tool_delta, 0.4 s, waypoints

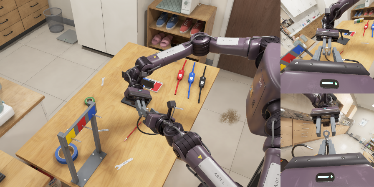R 11 820 741, 21 13 -97, -85 -46 -25, 9. L 32 789 727, -42 34 84, 86 45 25, 36. Base. Camera 1170, 0 69 72, 100 0 0

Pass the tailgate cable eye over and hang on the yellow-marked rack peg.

R501499500500501500491 L501500504500500500500 B500500500
